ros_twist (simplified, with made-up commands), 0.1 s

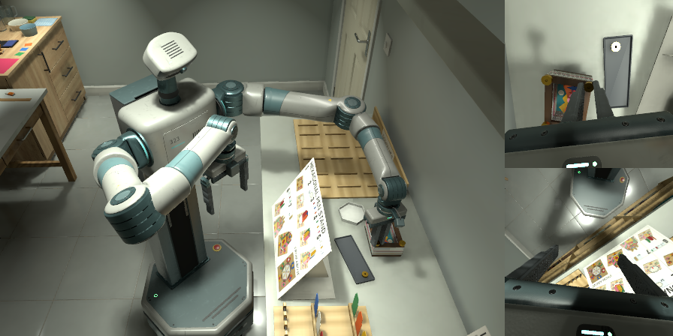R 359 -45 337, 0 0 -100, 0 100 0, 128. L 704 330 81, 0 0 -100, -47 -88 0, 20. Base. Camera 1036 -586 1227, -54 52 -67, 71 71 -3

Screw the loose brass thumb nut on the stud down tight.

right_twist: {linear: {x: 0.000, y: 0.000, z: 0.000}, angular: {x: 0.00, y: 0.00, z: 0.00}}
right_gripper: {position: 0.128}
left_twist: {linear: {x: 0.000, y: 0.000, z: 0.000}, angular: {x: 0.00, y: 0.00, z: 2.05}}
left_gripper: {position: 0.035}
cmd_vel: {linear: {x: 0.000, y: 0.000}, angular: {z: 0.00}}
